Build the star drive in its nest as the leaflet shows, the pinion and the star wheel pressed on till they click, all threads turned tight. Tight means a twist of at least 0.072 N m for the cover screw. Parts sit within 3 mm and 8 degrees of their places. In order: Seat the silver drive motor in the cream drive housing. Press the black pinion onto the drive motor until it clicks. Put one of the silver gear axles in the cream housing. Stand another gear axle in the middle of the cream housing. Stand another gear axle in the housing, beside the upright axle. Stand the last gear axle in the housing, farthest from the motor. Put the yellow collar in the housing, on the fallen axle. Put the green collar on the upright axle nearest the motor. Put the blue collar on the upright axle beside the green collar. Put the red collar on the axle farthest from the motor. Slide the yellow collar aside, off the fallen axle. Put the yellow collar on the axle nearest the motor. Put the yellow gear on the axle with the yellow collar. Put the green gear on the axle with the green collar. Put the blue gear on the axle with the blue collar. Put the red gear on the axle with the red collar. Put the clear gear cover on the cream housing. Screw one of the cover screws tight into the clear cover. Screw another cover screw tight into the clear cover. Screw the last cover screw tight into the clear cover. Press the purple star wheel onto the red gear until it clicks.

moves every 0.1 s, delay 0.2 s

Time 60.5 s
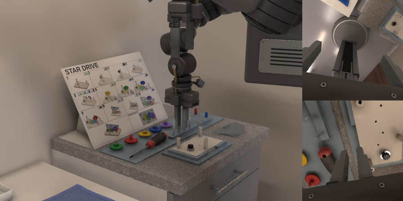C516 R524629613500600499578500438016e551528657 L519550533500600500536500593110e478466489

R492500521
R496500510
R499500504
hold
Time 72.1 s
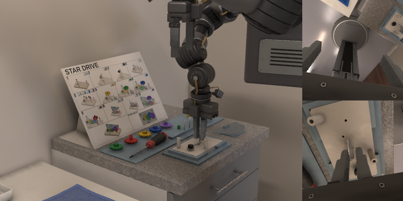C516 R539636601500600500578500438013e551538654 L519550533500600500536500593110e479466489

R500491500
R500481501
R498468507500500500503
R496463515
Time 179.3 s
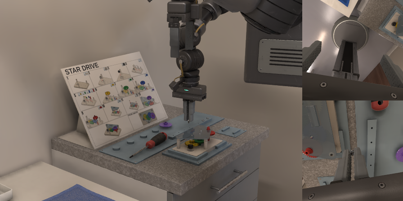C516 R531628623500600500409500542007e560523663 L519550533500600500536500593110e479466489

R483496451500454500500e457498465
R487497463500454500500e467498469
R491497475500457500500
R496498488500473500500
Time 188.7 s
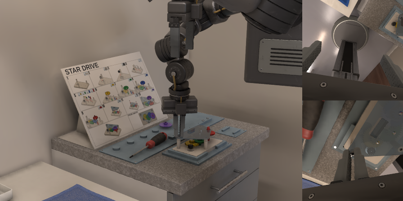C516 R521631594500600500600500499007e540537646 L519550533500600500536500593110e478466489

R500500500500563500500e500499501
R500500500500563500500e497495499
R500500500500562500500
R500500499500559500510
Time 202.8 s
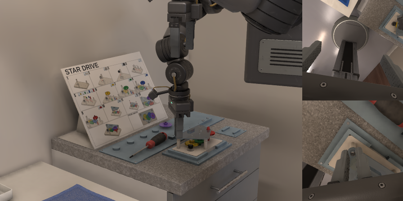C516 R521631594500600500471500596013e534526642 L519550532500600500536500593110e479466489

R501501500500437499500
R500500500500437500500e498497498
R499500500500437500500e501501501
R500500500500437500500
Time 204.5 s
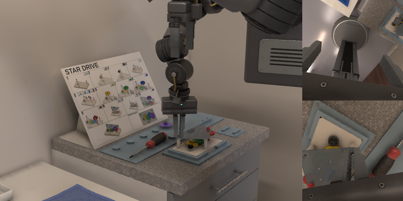C516 R521631594500600500400500504007e534527643 L519550533500600500536500593110e479466489

R500500500500562500500
R500500500500563501500e505507503
R500500500500562501500
R500500500500562500500
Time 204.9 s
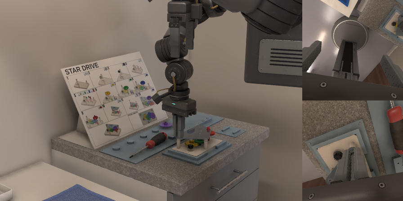C516 R521631594500600500439500580007e536530644 L519550533500600500536500593110e479466489

R500500500500562500500
R500500499500563500500e503507501
R500500499500563500500
R500500499500562500500
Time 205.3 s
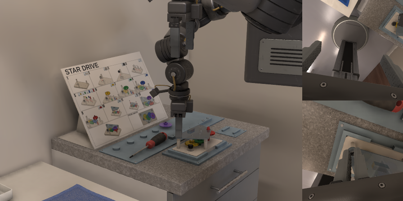C516 R521631594500600500524500597007e538534645 L519550532500600500536500593110e478466489

R500500500500562500500e504506502
R500500500500563500500
R500500500500563500500
R500500500500563500500e499499499
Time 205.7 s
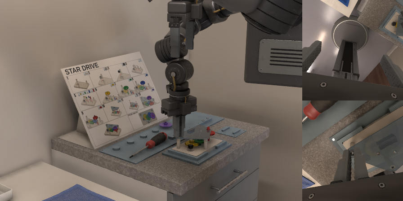C516 R521631594500600500590500543007e540536646 L519550533500600500536500593110e479466489

R500500500500563500500e497495499
R500500500500563500500
R500500500500562500500
R500500500500562500500e498498499
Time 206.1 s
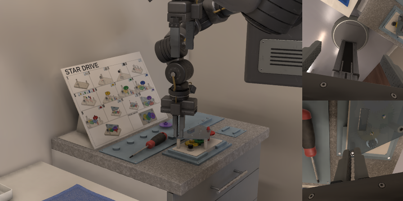C516 R521631594500600500590500456007e540537646 L519550533500600500536500593110e479466489

R500500500500562500500e496493499
R500500500500560500500
R500500500500548500500
R500500500500533500510
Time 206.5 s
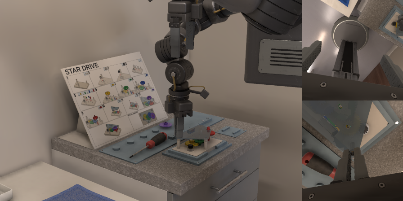C516 R521631594500600500524500403008e540537646 L519550533500600500536500593110e479466488

R500500499500517500506
R501500499500506500500
hold
hold
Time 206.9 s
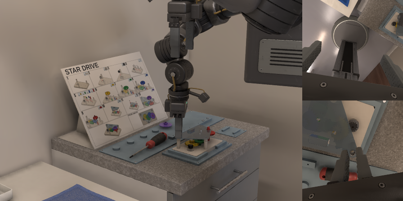C516 R521631594500600500484500401014e541538646 L519550533500600500536500593110e479466489

hold
R500492501500490500507
R502484505500481500500
R507484519500473500500
R513490534500469500500e525483527
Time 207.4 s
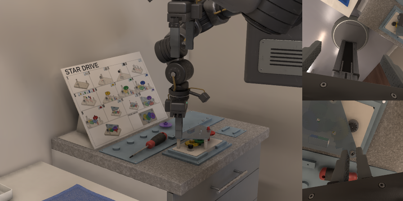C516 R521630594500600500488500401014e541538646 L519550533500600500536500593110e479466489

R518498546500465500500e537485534
R520502552500462500500
R521505554500459500500
R520505552500457500500
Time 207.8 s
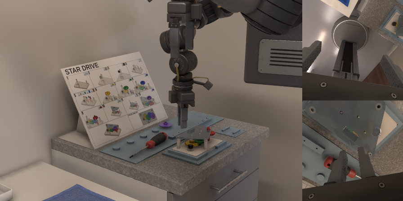C516 R526626606500600500530500405021e550531655 L519550532500600500536500593110e479466488

R520505551500456500500
R520505551500456500500e544489519
R520505552500456500500e540488515
R519505552501456500500
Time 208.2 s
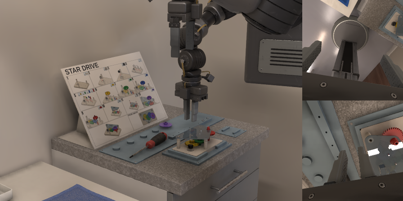C516 R534628628500600500579500438021e570528667 L519550533500600500536500593110e479466488

R520505553501457500500
R520505552500459500500
R518510548500462500500
R515515540500466500500
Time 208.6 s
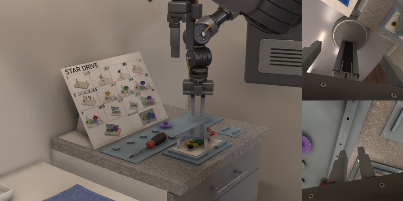C516 R543630649500600500600500495021e586524672 L519550533500600500536500593110e479466489

R510518525500471500500
R505518512501476501500e497504499
R501512503501485501500
hold
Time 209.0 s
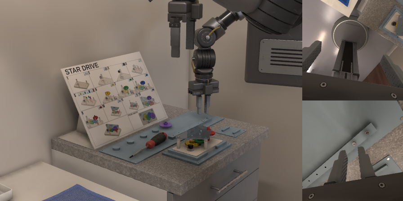C516 R549636666501600499591500542021e593524673 L519550533500600500536500593110e479466489

hold
hold
R500503499
R500507499
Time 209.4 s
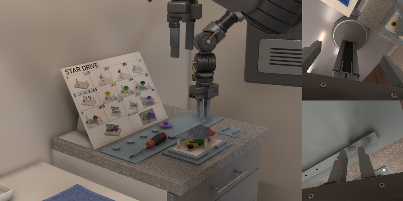C516 R550639666500600500584500554021e592525673 L519550532500600500536500593110e478466489

R500509499
R500508500
R500505500
R500502500
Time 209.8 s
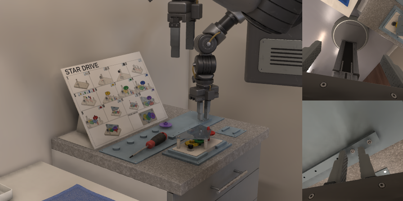C516 R550641666500600500584500554021e591526673 L519550533500600500536500593110e478466489

hold
R500500500500500500479
hold
hold
hold
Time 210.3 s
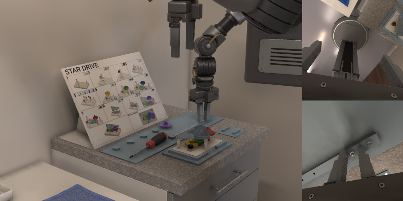C516 R550643666500600500584500554021e591527672 L519550533500600500536500593110e478466489

hold
hold
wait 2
R500494499500480500500e505499501
R500488499500460500500e507495502
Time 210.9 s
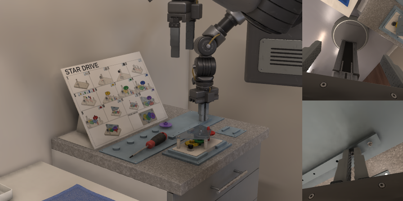C516 R550643666500600500584500554007e590527672 L519550533500600500536500593110e478466489

R500481495500449500500
R498477489500449500500
R496480476500449499500
R495486466500449499500
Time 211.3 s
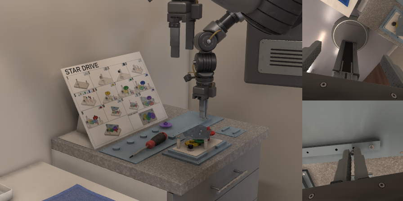C516 R549637665499600500544500590007e593525673 L519550533500600500536500593110e479466488

R493490459500449500500e485501497
R493492458500449500500
R493492459500450500500
R493492459500449500500
